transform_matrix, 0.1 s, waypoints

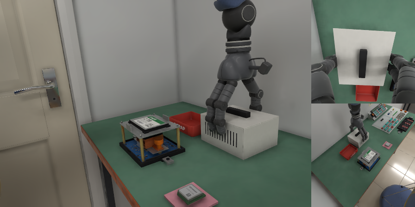R 768 -11 68, 0 0 -100, -99 -11 0, 124, tips 0 -75 177, 15 71 178, -15 72 178. Camera 363 -451 277, 35 90 -25, 92 -38 -8
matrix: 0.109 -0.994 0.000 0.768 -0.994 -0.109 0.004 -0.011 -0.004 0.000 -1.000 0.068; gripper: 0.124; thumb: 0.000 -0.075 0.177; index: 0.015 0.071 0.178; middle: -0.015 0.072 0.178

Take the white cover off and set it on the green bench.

matrix: 0.103 -0.995 -0.001 0.767 -0.995 -0.103 0.003 -0.011 -0.003 0.000 -1.000 0.066; gripper: 0.109; thumb: 0.000 -0.076 0.177; index: 0.015 0.071 0.179; middle: -0.015 0.071 0.179
